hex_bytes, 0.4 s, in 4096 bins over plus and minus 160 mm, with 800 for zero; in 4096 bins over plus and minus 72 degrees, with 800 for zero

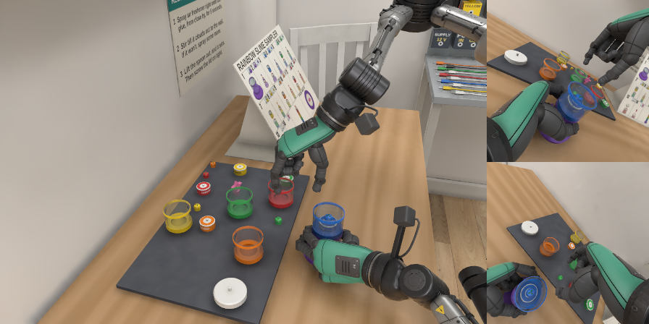R 83 426 589, 0 100 0, -100 0 -1, 37, tips 15 11 125, 15 83 126, 6 44 75, -10 40 66, -22 40 59. L 133 519 563, -2 36 93, 100 -1 3, 39, tips 15 -16 124, 24 -69 125, 6 -73 124, -10 -44 55, -22 -42 51. Base. Camera 558, -2 53 85, 100 4 0

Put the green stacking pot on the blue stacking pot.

549B9F9717FE7FF7428738007F1800800800800800800800800800800800800800800800800800800800BE7800800800800800800800800800800800800800800800800800800
